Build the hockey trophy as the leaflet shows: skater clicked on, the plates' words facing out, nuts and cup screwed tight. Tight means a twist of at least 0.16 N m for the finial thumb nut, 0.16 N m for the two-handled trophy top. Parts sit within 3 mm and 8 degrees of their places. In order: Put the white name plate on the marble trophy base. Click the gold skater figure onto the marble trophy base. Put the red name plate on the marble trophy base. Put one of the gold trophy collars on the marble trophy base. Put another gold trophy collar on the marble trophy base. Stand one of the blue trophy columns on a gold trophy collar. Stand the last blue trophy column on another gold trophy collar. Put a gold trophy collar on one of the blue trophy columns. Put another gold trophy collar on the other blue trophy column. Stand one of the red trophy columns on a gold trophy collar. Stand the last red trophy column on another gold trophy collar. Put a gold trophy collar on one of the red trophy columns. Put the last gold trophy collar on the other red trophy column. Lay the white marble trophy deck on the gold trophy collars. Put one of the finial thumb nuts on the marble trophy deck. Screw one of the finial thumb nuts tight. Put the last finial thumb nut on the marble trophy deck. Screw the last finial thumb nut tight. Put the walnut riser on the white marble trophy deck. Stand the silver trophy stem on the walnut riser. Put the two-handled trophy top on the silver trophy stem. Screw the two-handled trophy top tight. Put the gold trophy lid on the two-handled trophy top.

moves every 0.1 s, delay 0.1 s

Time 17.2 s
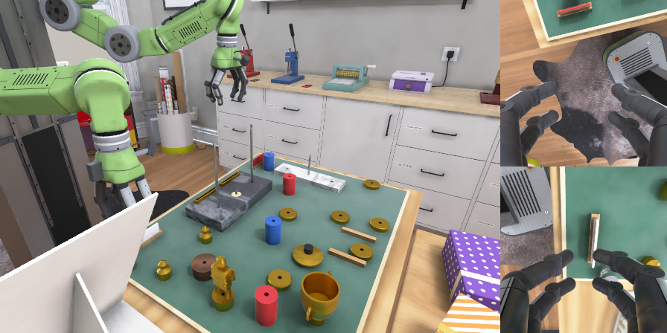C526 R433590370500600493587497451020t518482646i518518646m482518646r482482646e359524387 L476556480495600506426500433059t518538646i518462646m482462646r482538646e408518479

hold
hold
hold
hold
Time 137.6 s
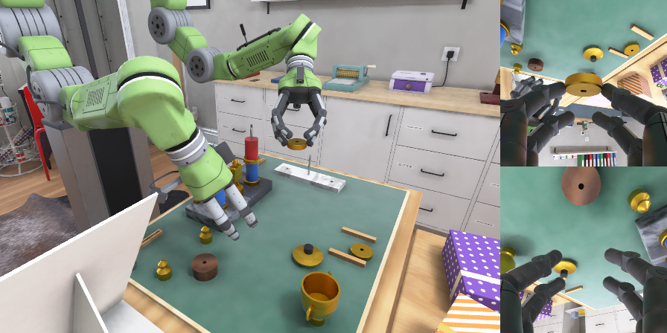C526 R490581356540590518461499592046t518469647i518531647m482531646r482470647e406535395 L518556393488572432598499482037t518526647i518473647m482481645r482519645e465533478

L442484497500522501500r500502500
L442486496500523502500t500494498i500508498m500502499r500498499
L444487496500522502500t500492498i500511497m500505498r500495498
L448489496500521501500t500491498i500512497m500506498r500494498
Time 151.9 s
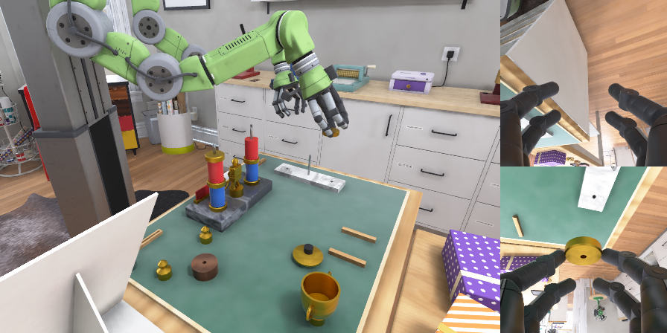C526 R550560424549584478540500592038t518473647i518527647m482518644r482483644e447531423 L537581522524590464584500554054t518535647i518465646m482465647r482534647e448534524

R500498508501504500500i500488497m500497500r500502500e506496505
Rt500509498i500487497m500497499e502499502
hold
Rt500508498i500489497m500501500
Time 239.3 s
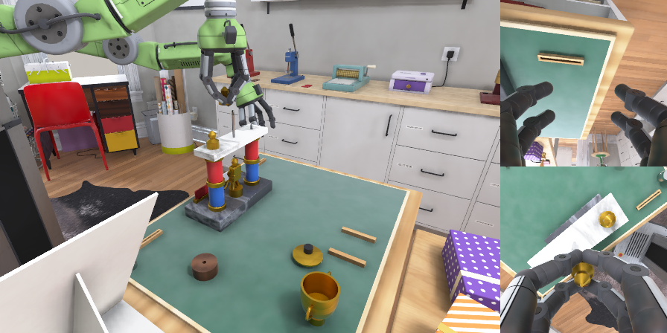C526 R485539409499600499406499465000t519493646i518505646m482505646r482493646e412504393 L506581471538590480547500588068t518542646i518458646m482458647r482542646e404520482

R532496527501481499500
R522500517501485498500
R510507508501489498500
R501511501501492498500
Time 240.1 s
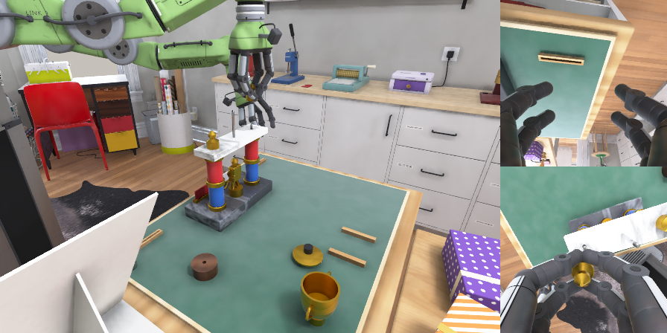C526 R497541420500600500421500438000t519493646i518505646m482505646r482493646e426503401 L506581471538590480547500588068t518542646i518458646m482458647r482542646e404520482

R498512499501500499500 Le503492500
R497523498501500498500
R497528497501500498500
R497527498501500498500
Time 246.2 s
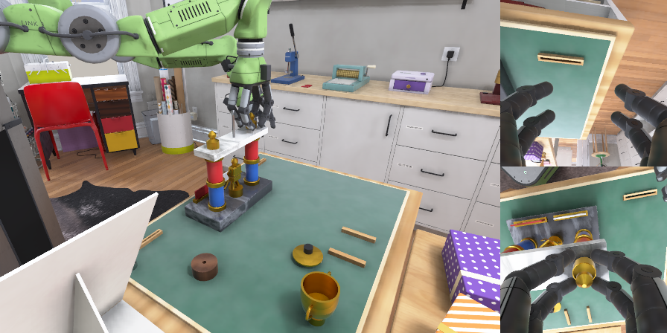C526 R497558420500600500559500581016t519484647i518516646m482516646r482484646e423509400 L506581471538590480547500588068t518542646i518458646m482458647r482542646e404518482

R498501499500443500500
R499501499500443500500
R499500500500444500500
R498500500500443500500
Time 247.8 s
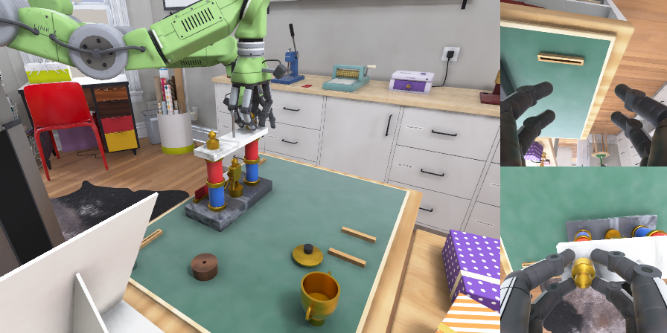C526 R497558420500600499439500421016t519484647i518516646m482516646r482484646e425516400 L506581471538590480547500588068t518542646i518458646m482458647r482542646e404518482

hold
hold
R499501499500501500500t500505500i500496500m500495500r500504500
R499501499500502500500
R498500499500503500500t500505500i500495500m500495500r500504500
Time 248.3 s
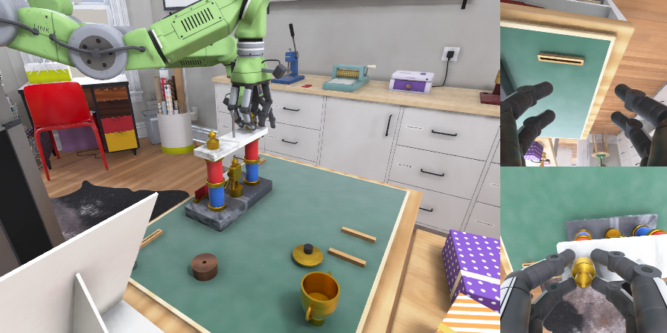C526 R497558420500600499438500422014t519485647i518515646m482515647r482485646e425516400 L506581471538590480547500588068t518542646i518458646m482458647r482542646e404518482

R498500499500505500500t500505500i500495500m500495500r500505500
R498500500500518500500t500505500i500495500m500495500
R498500500500533500500t500505500i500495500m500495500r500505500
R499501499500545500500t500504500i500495500m500499500r500505500
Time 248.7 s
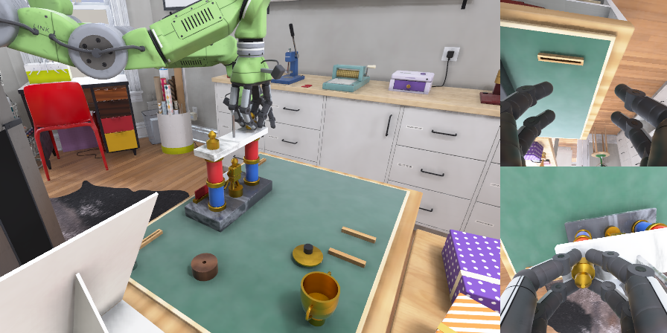C526 R497558420500600499428500431002t519492647i518509647m482509647r482490647e425516400 L506581471538590480547500588068t518542646i518458646m482458647r482542646e404518482

R499500499500553499500r500505500
R498500499500556500500t499505498i500495498m500493497r500504498
R499501499500556500500t499508496i500490495m500487495r500509496
R499501499500556500500t500512494i500485493m500483493r500513493
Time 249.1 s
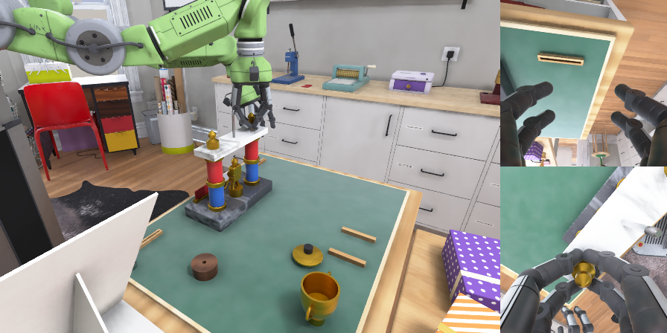C526 R497558420500600500400500500000t519493648i518507647m482508647r482494647e424513400 L506581471538590480547500588068t518542646i518458646m482458647r482542646e404518482

R498500499500556500500t500511495i500486493
R498500499500557500500e501494500
R499500499500557500500
R499500499500556500500
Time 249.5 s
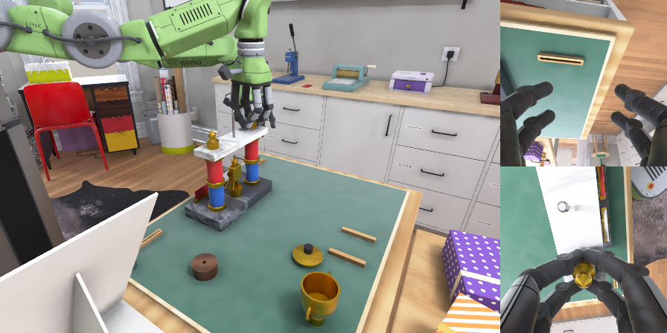C526 R497558420499600500434500575000t519495647i518506646m482506647r482494646e424511400 L506581471538590480547500588068t518542646i518458646m482458647r482542646e404518482

R498500499500556500500
R498500499500556500500
R498500499500556500500
R498500499500556500500e500493499
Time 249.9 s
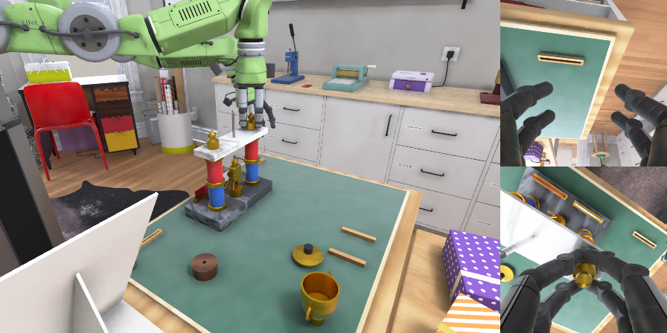C526 R497558420499600500513500599000t519495647i518506647m482506647r482494646e423507400 L506581471538590480547500588068t518542646i518458646m482458647r482542646e404518482

R499500499500557499500
R499500499500557500500
R498500499500556500500
R498500499500556500500
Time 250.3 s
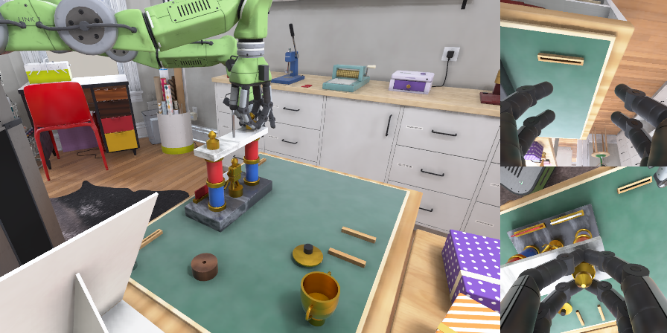C526 R497558420500600500584500554000t519495647i518506647m482506647r482494646e423504400 L506581471538590480547500588068t518542646i518458646m482458647r482542646e404518482

R499500499500556499500e500493500
R498500499500556499500
R498500499500557500500e501493500
R499500499500557500500e503496500
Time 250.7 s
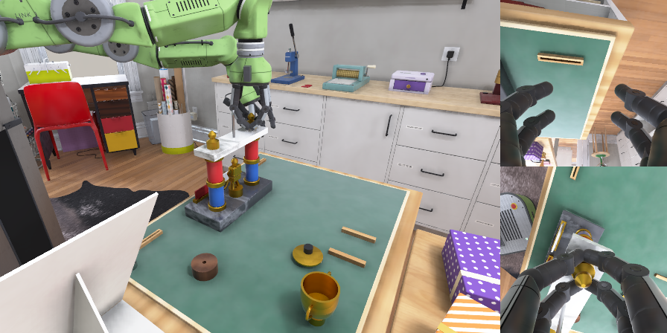C526 R497558420500600500596500473000t519495647i518506646m482505647r482494646e422501399 L506581471538590480547500588068t518542646i518458646m482458647r482542646e404518482

R499500499500557500500
R498500499500556500500e501498500 Le502498500
R498500499500556499500
R498500499500556499500e502500500 Le503498500
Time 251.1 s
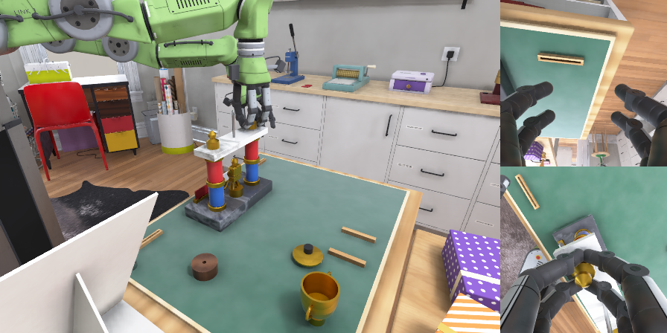C526 R497558420500600500542500409000t519495647i518506646m482505647r482494646e422500399 L506581471538590480547500588068t518542646i518458646m482458647r482542646e404518482

R498499499500553500500
R499499499500533500500
hold
Rt500509496i500488495m500488495r500511495
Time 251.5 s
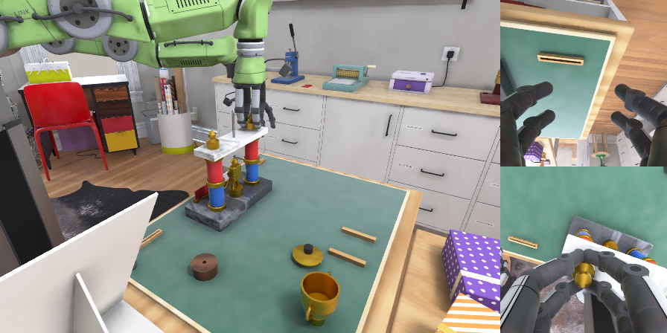C526 R497558420500600500474500403000t519495647i518506646m482505647r482494646e422498400 L506581471538590480547500588068t518542646i518458646m482458647r482542646e404518482

R499500499500500500500t500508496i500490495m500489495r500510495
Ri500490496m500490496r500509496
Rt499507497m500490495
R498500499500499500500t499503498i500495497m500495497r500505497
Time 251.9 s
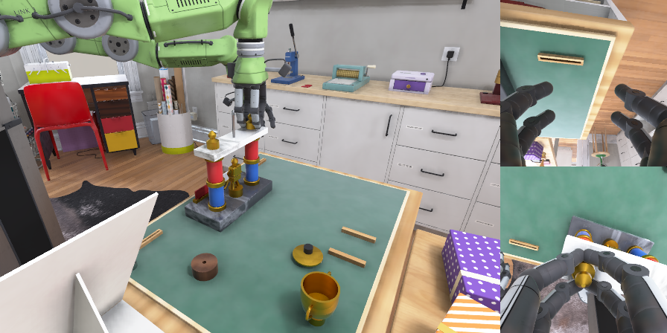C526 R497558420500600499472500404000t519495647i518506647m482505647r482494646e422498400 L506581471538590480547500588068t518542646i518458646m482458647r482542646e405518482

R498500499500495500500t499495499i500503499m500504499r500497499
R499500499500482500500t500490500i500509500m500510500r500491500
R499500500500467500500i500510500m500511500r500491500
R498499500501455499500t500492501i500509501m500510501r500491501
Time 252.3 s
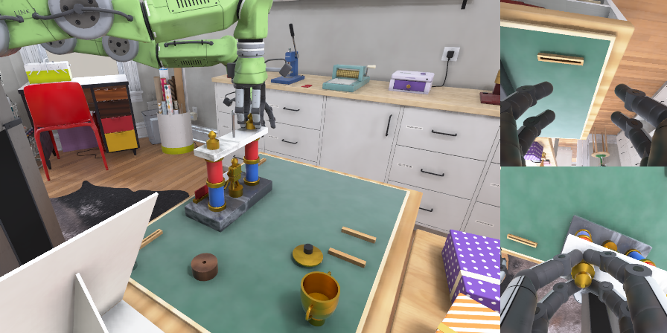C526 R497558420500600499485499401003t519490646i518509646m482508646r482491646e422499400 L506581471538590480547500588068t518542646i518458646m482458647r482542646e405518482

R498501499501447500500t500497500i500504501m500504501r500496501
R498501499500444500500t500500499i500501500m500501500r500499500
R499500500500443500500t500501500r500501500
R499501500500443500500
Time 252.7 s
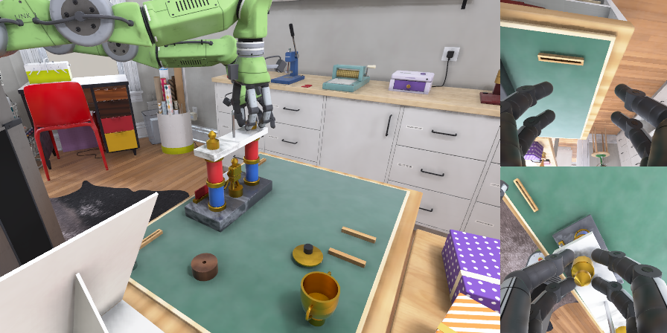C526 R497558420500600500557500418017t519483647i518517647m482517647r482483647e422502399 L506581471538590480547500588068t518542646i518458646m482458647r482542646e405518482

R499500499500444500500
R498501499500444500500
R498500500500443500500
R498501499500443500500
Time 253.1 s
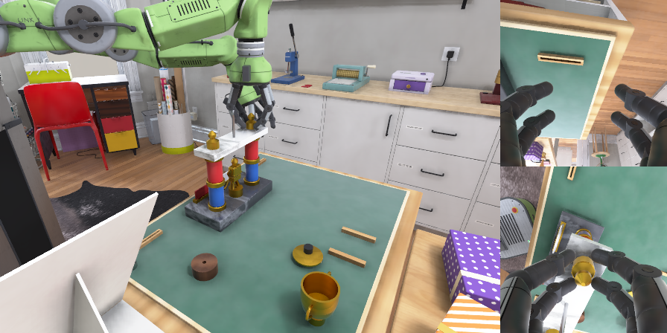C526 R497558420500600500599500489016t519484647i518516646m482516646r482484647e423505399 L506581471538590480547500588068t518542646i518458646m482458647r482542646e405518482

R499500500500444500500
R499501499500444500500
R499500500500443500500
R498500500500443500500
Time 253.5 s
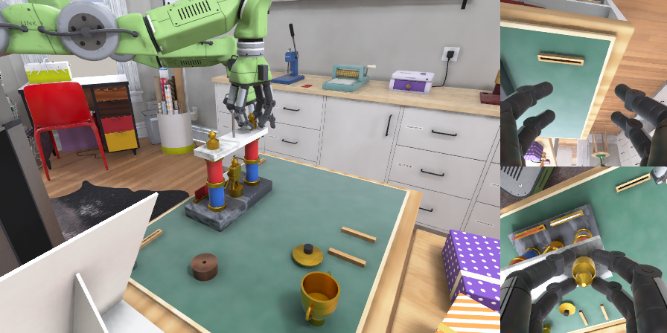C526 R497558420500600500573500568016t519484647i518516646m482516646r482484647e423508400 L506581471538590480547500588068t518542646i518458646m482458647r482542646e405518482

R498500500500444500500
R499501499500444500500
R499501499500443500500
R499500499500443500500
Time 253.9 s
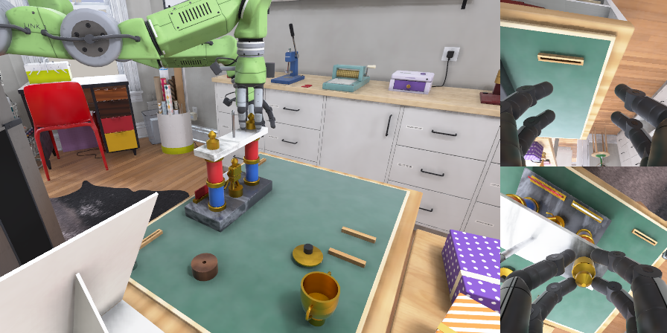C526 R497558420500600500496500600016t519484647i518516646m482516646r482484647e424510400 L506581471538590480547500588068t518542646i518458646m482458647r482542646e405518482

R498500500500444500500
R498501500500444500500
R498501499500443500500
R499500499500444500500
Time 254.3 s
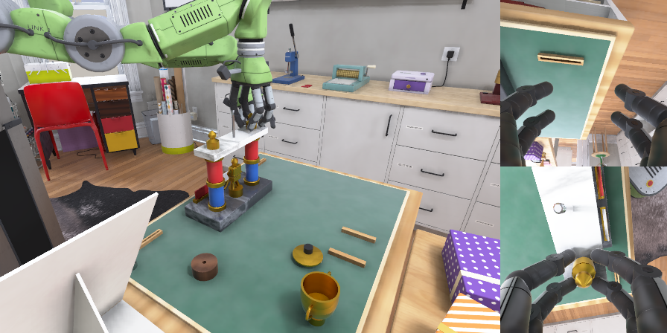C526 R497558420499600500422500562016t519484647i518516646m482516646r482484647e424513400 L506581471538590480547500588068t518542646i518458646m482458647r482542646e405518482

R499500500500444500500
R498500500500443499500
R498500500500444499500
R498500499500444500500
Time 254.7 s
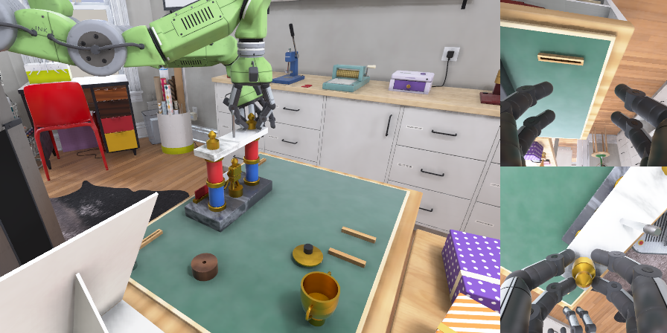C526 R497558420500600500402500481016t519484647i518516646m482516646r482484647e425515400 L506581471538590480547500588068t518542646i518458646m482458647r482542646e405518482

R499500499500447500500
R499501499500467500500
R499500500500489500500
hold
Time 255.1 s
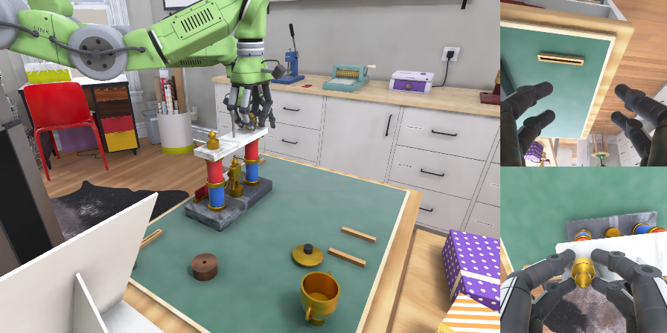C526 R497558420500600499437500422016t519484647i518516646m482516646r482484647e425516400 L506581471538590480547500588068t518542646i518458646m482458647r482542646e405518482

hold
hold
hold
R498500499500501500500t500506500i500496500m500495500r500505500
R498501499500502500500
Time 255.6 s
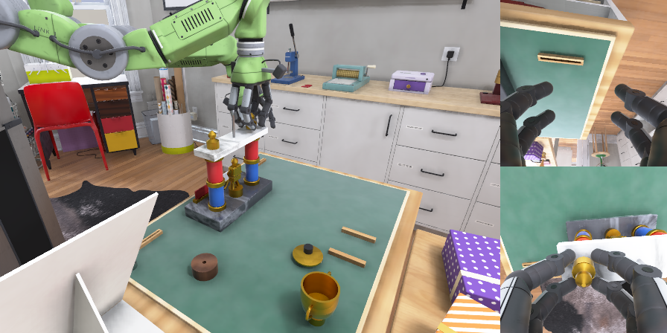C526 R497558420500600499438500421016t519484647i518516646m482516646r482484647e425516400 L506581471538590480547500588068t518542646i518458646m482458647r482542646e405518482

R499501499500503500500t500506499i500495500r500505500
R499500499500505500500t500506500i500495500m500495500r500505500
R499500500500518500500t500505500i500495500m500495500r500505500
R498500500500533500500t500505500i500495500m500495500r500500499
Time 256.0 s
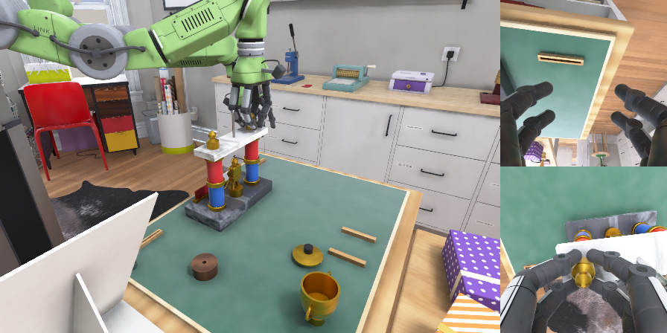C526 R497558420500600499432499427002t519492647i518510647m482511647r482490647e425516400 L506581471538590480547500588068t518542646i518458646m482458647r482542646e405518482

R498500499500545499500i500495500m500501500r500499500
R498500499500553499500t500503499i500498499m500497499r500503499
R498501499500556500500t500506497i500493496m500492496r500509497
R499501499500556500500t500510495i500488494m500485494r500515494
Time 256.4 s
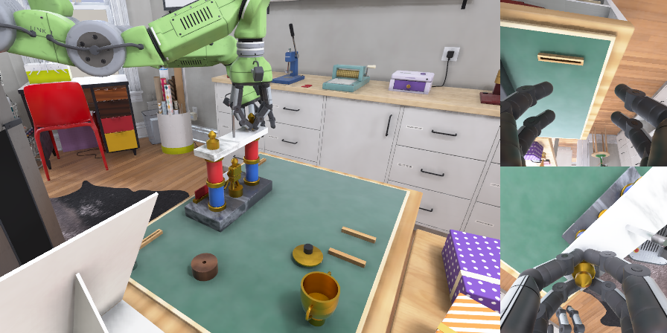C526 R497558420500600499401500489000t519494647i518508647m482509647r482491646e424515400 L506581471538590480547500588068t518542646i518458646m482458647r482542646e405518482

R499500499500556500500t500511495i500487494m500486494r500514494
R498500499500557500500
R498500499500557500500e501494499
R498500499500556500500
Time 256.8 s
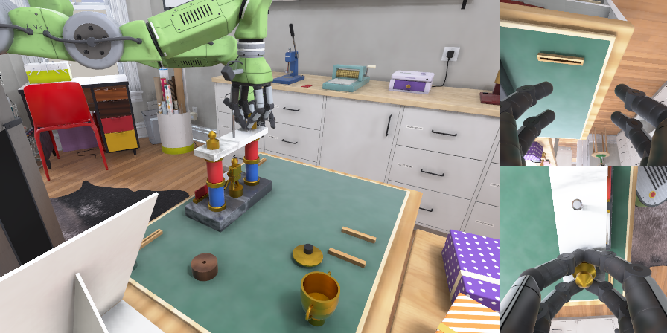C526 R497558420500600499426500568000t519496647i518507646m482506646r482494646e424511400 L506581471538590480547500588068t518542646i518458646m482458647r482542646e405518482

R498500499500556500500
R498500499500556500500
R498500500500557500500
R498500500500557499500
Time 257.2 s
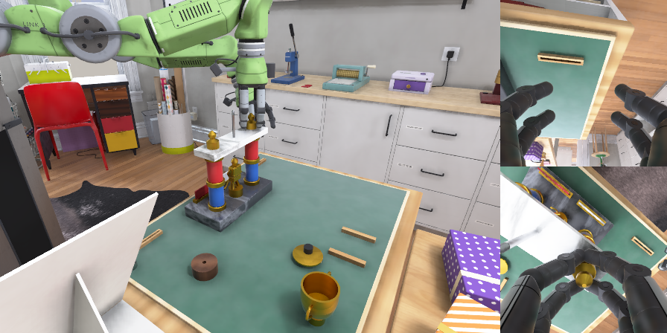C526 R497558420499600500503500600000t519496647i518507646m482506646r482495646e424508400 L506581471538590480547500588068t518542646i518458646m482458647r482542646e404518482

R499500499500556499500e500493499
R499500499501556500500
R499500499501556500500
R499500499500557500500
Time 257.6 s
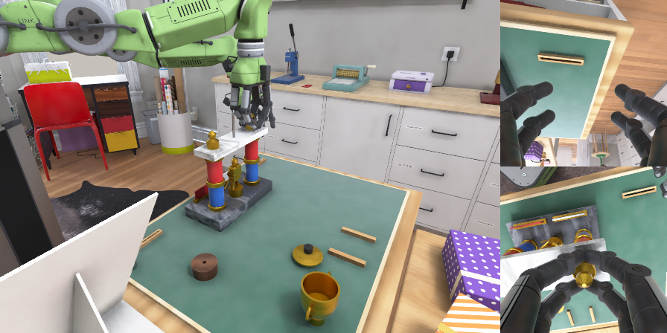C526 R497558420500600501577500564000t519496647i518507646m482506646r482495646e423505399 L506581471538590480547500588068t518542646i518458646m482458647r482542646e405518482

R499500500500556500500
R499500499500556500500e501492500
R499500499500557500500
R499500499500557500500e500496500
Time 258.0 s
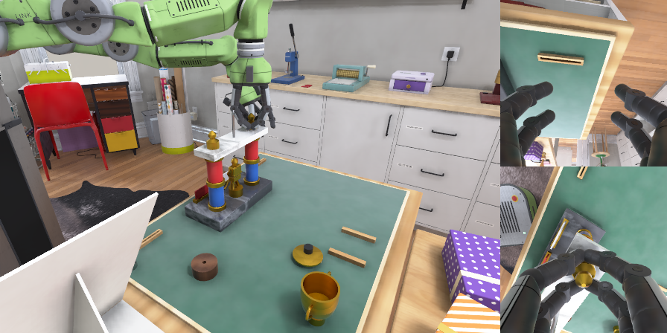C526 R497558420500600500599500484000t519496647i518507646m482506646r482494646e423501399 L506581471538590480547500588068t518542646i518458646m482458647r482542646e405518482

R498500499500556499500e500500500
R499500499500556499500e500500500
R499500499500556500500e502498501
R498500499500556500500e502498501
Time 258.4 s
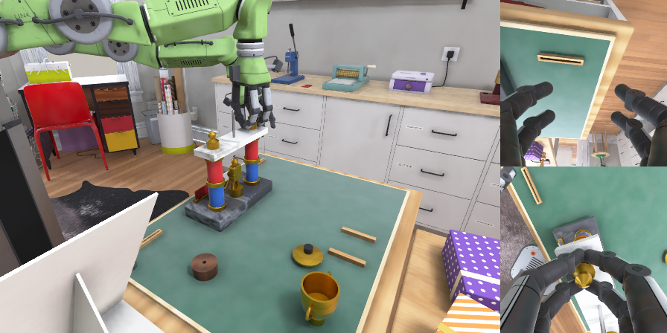C526 R497558420500600500552500415000t519496647i518507646m482506646r482494646e422501399 L506581471538590480547500588068t518542646i518458646m482458647r482542646e405518482

R499501499500556500500e502496501
R499500499500553500500e502497500
R498500499500533500500
R499500499500512500500
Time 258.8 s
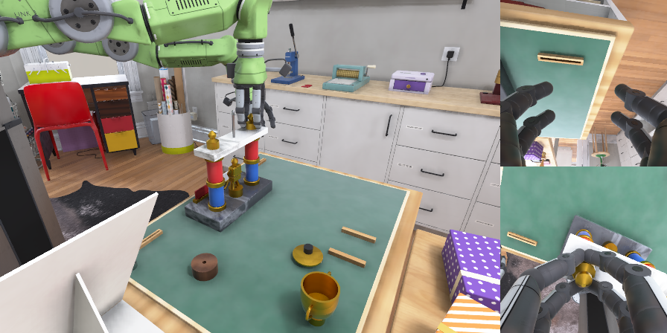C526 R497558420500600500477500403000t519496647i518507646m482506646r482494646e422500400 L506581471538590480547500588068t518542646i518458646m482458647r482542646e405517482

Rt499508496i500489495m500490495r500510495
R498500499t499507496i500491496m500491496r500509496
Rt499508496i500489495m500490495r500510495
R499500499500499500500t500507497i500492497m500492497r500508497
R498500499500498500500t500502498i500496498m500496498r500504498
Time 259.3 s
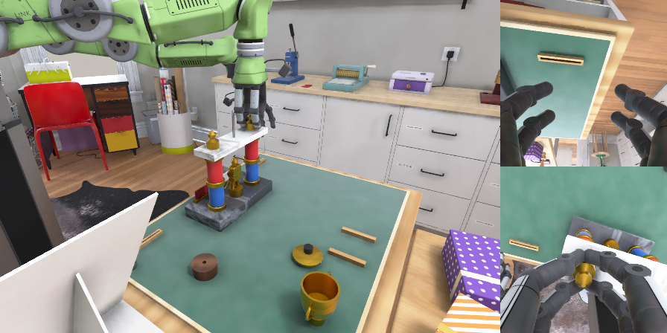C526 R497558420500600500472500404000t519495646i518507646m482506646r482494646e422500400 L506581471538590480547500588068t518542646i518458646m482458647r482542646e405518482

R498500499500495500500t500495500i500503500m500504500r500496500
R499501499500482500500t499490500i500508500m500509500r500491500
R499500499500467500500t499490501i500509501m500510501r500490501
R498500499500455500500t499491500i500508501m500509501r500491501
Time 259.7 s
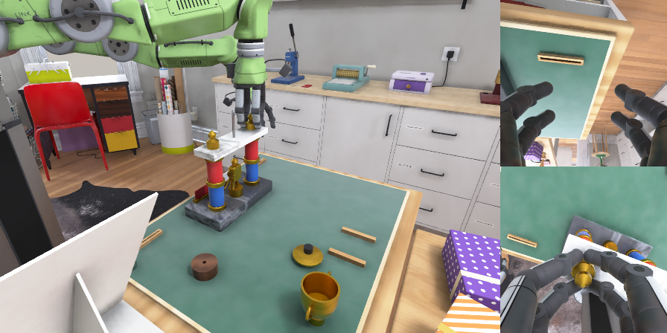C526 R497558420500600500485500401003t519491646i518509646m482509646r482491646e422500400 L506581471538590480547500588068t518542646i518458646m482458647r482542646e405518482

R498501499500447500500t500497500i500504501m500504501r500496501
R498501500500444500500i500501500m500501500r500499500
R499500500501444500500
R499501500501444500500r500501500
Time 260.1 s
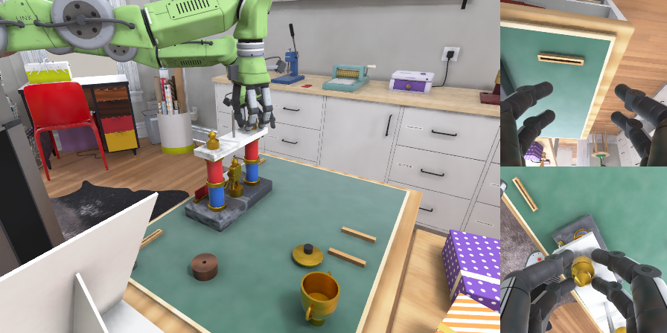C526 R497558420500600500557500418017t518483647i518516647m482517647r482483647e422503400 L506581471538590480547500588068t518542646i518458646m482458647r482542646e405518482

R499501499500443500500
R498500499500443500500
R498500499500443500500
R499501500500444500500
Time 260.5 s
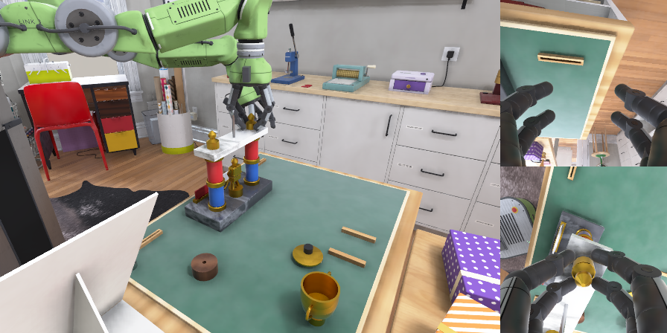C526 R497558420500600500599500490017t518484647i518516647m482516647r482484647e423506400 L506581471538590480547500588068t518542646i518458646m482458647r482542646e405518482

R499500500500444500500
R499500500500443500500
R499500499500443500500
R498501499500444500500
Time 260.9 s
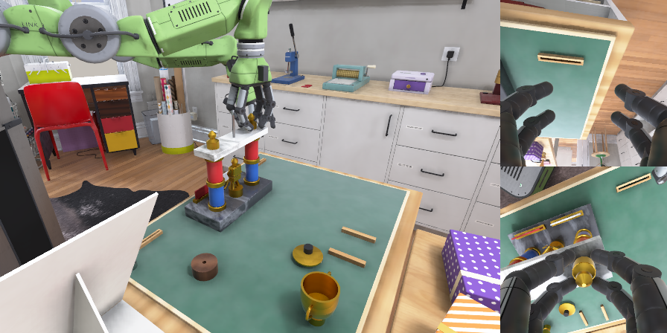C526 R497558420500600500573500568017t518484647i518516647m482516647r482484647e424509400 L506581471538590480547500588068t518542646i518458646m482458647r482542646e405518482

R498501499500444500500
R498500500500443500500
R499500500500443500500
R499500500500444500500
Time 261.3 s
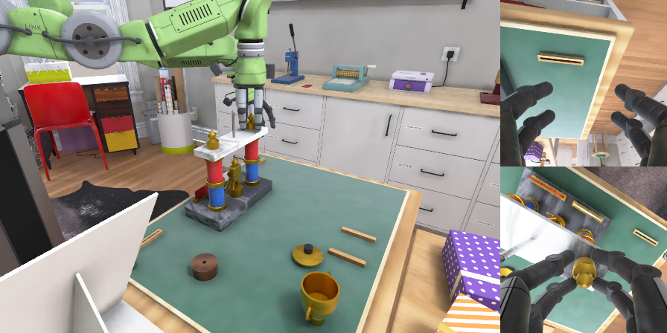C526 R497558420500600500496500600017t518484647i518516647m482516647r482484647e424511400 L506581471538590480547500588068t518542646i518458646m482458647r482542646e405518482

R499500500500444500500
R498501499500443500500
R498501499500444500500
R498500499500444500500
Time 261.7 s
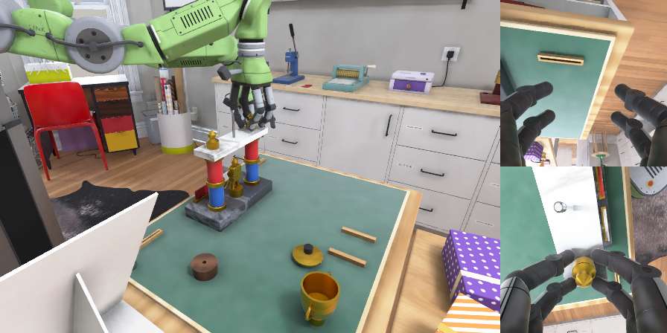C526 R497558420499600500422500562017t518484647i518516647m482516647r482484647e425513400 L506581471538590480547500588068t518542646i518458646m482458647r482542646e405518482

R499500499500443500500
R499500500500444500500
R498500500500444500500
R498500500500444500500
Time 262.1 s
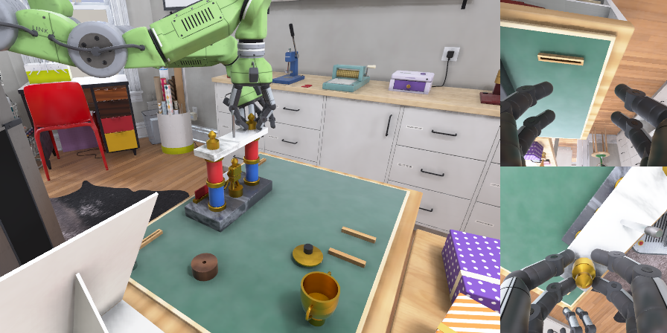C526 R497558420499600499402499481017t518484647i518516647m482516647r482484647e425515400 L506581471538590480547500588068t518542646i518458646m482458647r482542646e405518482

R499500499500447499500
R499500499501467499500
R498501499501488500500
hold
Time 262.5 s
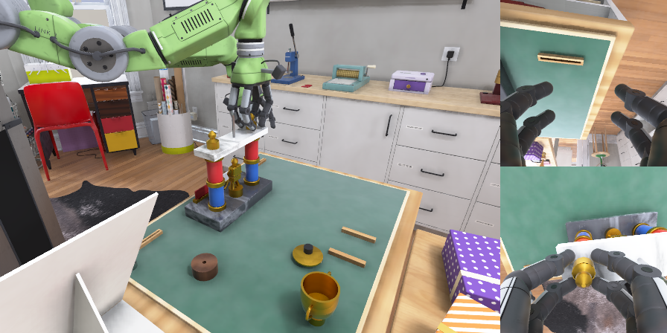C526 R497558420500600500437500422017t518484647i518516647m482516647r482484647e425517400 L506581471538590480547500588068t518542646i518458646m482458647r482542646e405518482

hold
R499500500500502500500t500503500i500497500m500497500r500503500
R499500500500503500500t500505500i500495500m500495500r500505500
R498500500500503500500t500505500i500495500r500505500
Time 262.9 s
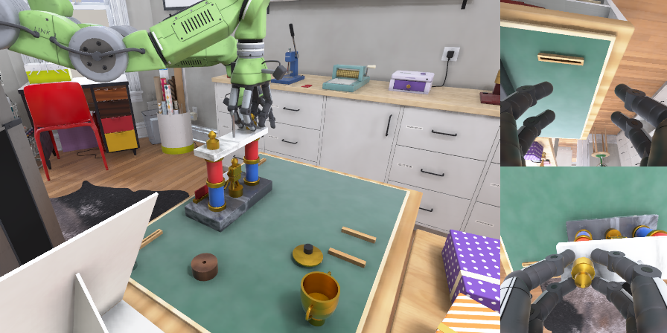C526 R497558420500600500438500421016t518484647i518516647m482516647r482484647e425517400 L506581471538590480547500588068t518542646i518458646m482458647r482542646e405518482

R498500499500505500500t500505500i500495500m500495500r500505500
R498501499500518500500t500505500i500495500m500495500r500505500
R499501499500533500500t500505500i500495500m500495500r500505500
R499500499500545500500t500505500i500494500m500495500r500501500
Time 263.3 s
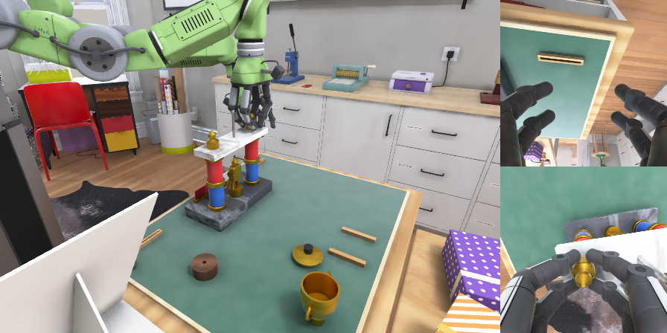C526 R497558420500600500428500431003t518491647i518510647m482510647r482490647e425517400 L506581471538590480547500588068t518542646i518458646m482458647r482542646e405518482

R498500499500553500500t500502499i500498499m500498499r500502499
R498500499500556500500t500505497i500494496m500493496r500507496
R499500499500556500500t500508495i500489494m500488494r500512494
R499500499500557500500t500509496i500488494m500487494r500513494
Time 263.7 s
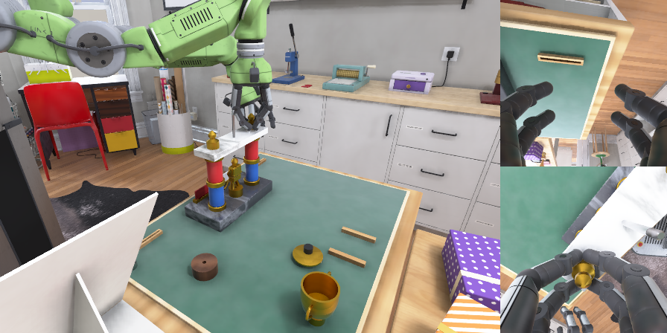C526 R497558420500600500400500499000t518493647i518507646m482508647r482493646e424514400 L506581471538590480547500588068t518542646i518458646m482458647r482542646e405518482

R498499499500556500500t500509496
R498499499500557500500e502493500
R499499499500557500500r500511495
R498499499500556500500
